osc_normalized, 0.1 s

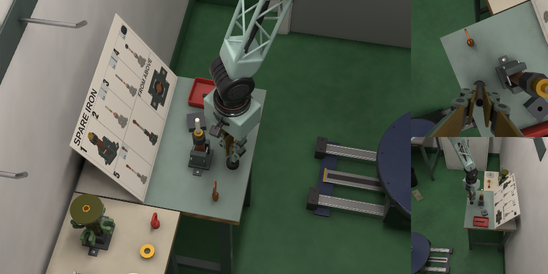R 689 388 74, 0 0 -100, 87 -50 0, 15. Camera 502 1275 1675, 14 -49 -86, -98 -21 -4

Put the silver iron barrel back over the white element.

[0.000, 0.001, 0.108, 0.003, 0.004, 0.081, 0.90]
